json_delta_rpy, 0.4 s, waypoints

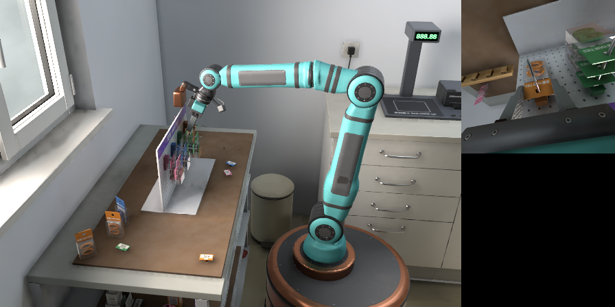R 624 -13 1014, 42 4 -91, -9 100 0, 49. Camera 76 1535 1768, 21 -85 -48, -97 -24 -1

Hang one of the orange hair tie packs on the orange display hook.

{"arm": {"position": {"x": 2.2, "y": 1.1, "z": -0.8}, "rotation": {"roll": 0.0, "pitch": -0.1, "yaw": 0.0}, "grip": 0.63}}
